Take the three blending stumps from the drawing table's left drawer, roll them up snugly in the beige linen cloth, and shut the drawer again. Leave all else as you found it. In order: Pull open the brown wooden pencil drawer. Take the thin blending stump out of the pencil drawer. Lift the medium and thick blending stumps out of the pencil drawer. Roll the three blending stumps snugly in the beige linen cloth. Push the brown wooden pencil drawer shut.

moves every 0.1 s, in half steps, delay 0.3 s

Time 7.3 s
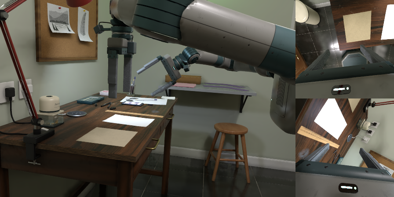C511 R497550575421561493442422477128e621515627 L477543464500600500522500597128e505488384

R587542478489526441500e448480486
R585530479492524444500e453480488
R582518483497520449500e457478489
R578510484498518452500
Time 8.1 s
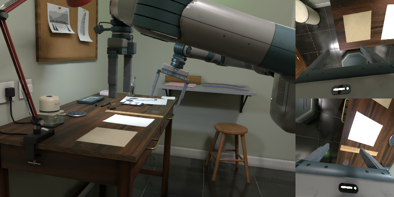C511 R523567569475597497404476514128e606508623 L477543464500600500522500597128e505488384

R535494495503506481500e481488493
R526494495502504486500
hold
R509496496
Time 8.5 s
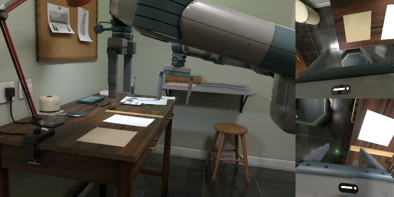C511 R532567568493600499402494520128e602507622 L477543464500600500522500597128e505488384

hold
hold
hold
hold
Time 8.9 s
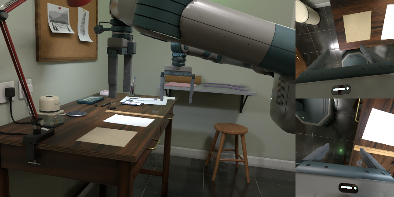C511 R536566567500600500402500522128e601505622 L477543464500600500522500597128e505488384

hold
R501496497
hold
R503496497
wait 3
R501498497500500500460 L519512518496514506490
R501498497500500500460 L537526538491528515481
R502498499500500500460 L553538555489538518500
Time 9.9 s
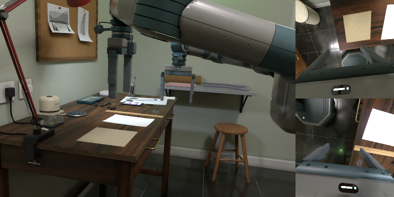C511 R536566567500600500402500522128e601505622 L477543464500600500522500597128e505488384

R502498499500500500460 L559540561488542521490
R502498499500500500469 L559540561488542521500
L559540561488542521491
L557540562488542521500
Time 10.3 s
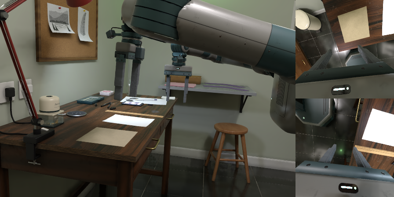C511 R536566567500600500402500522057e601505622 L483547470492600496536507593099e504488388

L558540564488544521490
L558540564488544521500e501500585
L559540563488544521490
L558538564488542521500
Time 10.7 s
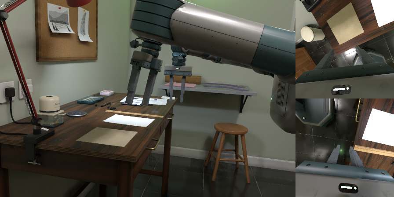C511 R536566567500600500402500522040e601505622 L492554480479597492556519581080e503489399

L558538564488542521491
L558538566488542521500
L558540566488544521490
L559538568488544521500
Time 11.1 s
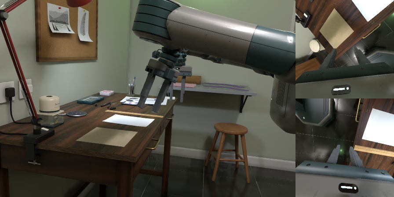C511 R536566567500600500402500522040e601505622 L501561491465593491571533563061e504488413

L558538566488544521491
L559538568488542521500e531508602
L558538566488542521490
L555540563488542521500
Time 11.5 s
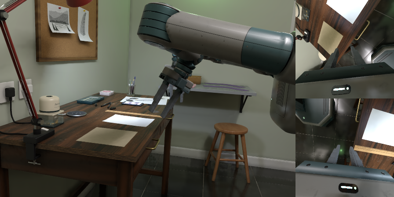C511 R536566567500600500402500522040e600505622 L511568503452587495579546541042e506490429

L547546560488544521500
L532564551488544521500
L517582543488542521500
L496602530487542519500
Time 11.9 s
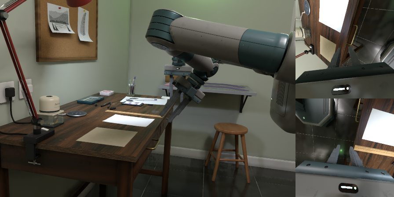C511 R536566567500600500402500522040e600505622 L520575514441581501579558518032e512491446

L477612521489540518497e504576523
L463606515491530515500e491588500
Re500500500 L455592512495518509500e481600478
L448576511e477598464
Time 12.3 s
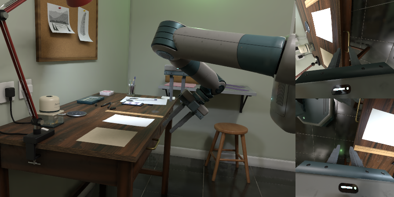C511 R536566567500600500402500522040e600505622 L522589521433574510574568494032e516498458

L445566510
L459544506
hold
hold
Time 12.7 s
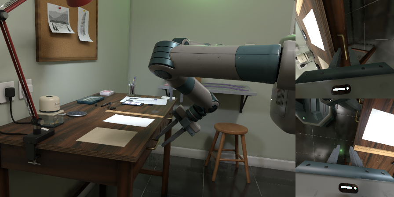C511 R536566567500600500402500522040e600505622 L514604523431571515569571484029e514513457

hold
L499498498
L499498498502502499478
hold
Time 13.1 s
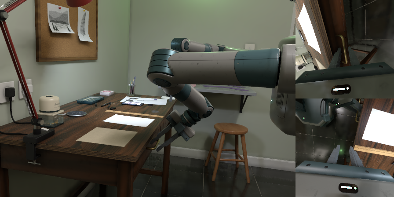C511 R536566567500600500402500522040e600505622 L510608524431571515569571484029e513519454

hold
hold
hold
hold
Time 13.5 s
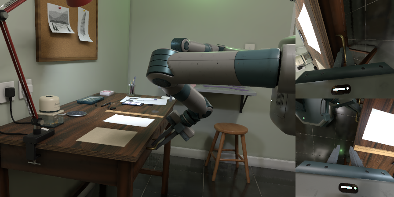C511 R536566567500600500402500522040e600505622 L510608524431571516569570484009e513519453

hold
hold
L503494497
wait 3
L531494490
L561494484497500499500
L603498475496500486500
L629500470493500475500e510510517
L645502467491500465500
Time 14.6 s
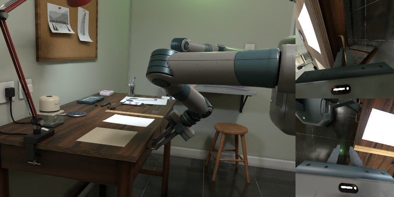C511 R536566567500600500402500522040e600505622 L510608524431571516569571485009e513519453

L651502465490502458500
L653504466489502457500
L653504466490502454500
L655504465490502454500e510538508
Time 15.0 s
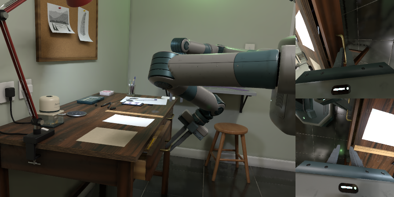C511 R536566567500600500402500522040e600505622 L528608520439578514576563483009e514521456

L655504465490502454500e511536510
L655504465489502457500e516544515
L653502466489502457500e517552514
L639502468490502458500e515552509
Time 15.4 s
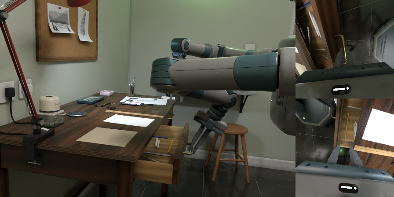C511 R536566567500600500402500522040e600505622 L552609514459591509589542481009e515525457

L616502474492502462500
L578502482495502474500
hold
hold
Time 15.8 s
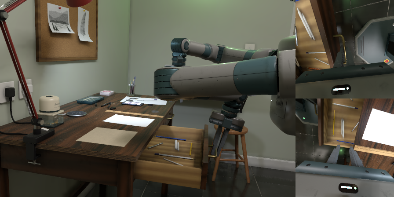C511 R536566567500600500402500522040e600506622 L575609509481598504596519479009e518532459

hold
L508500499
hold
L508498499499502498507
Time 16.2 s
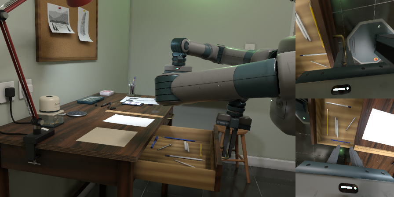C511 R536566567500600500402500522040e600506622 L584609507492600502597508478009e519536459

L508496499
L505482498499500498503
L502458499
L499432498
L500412500
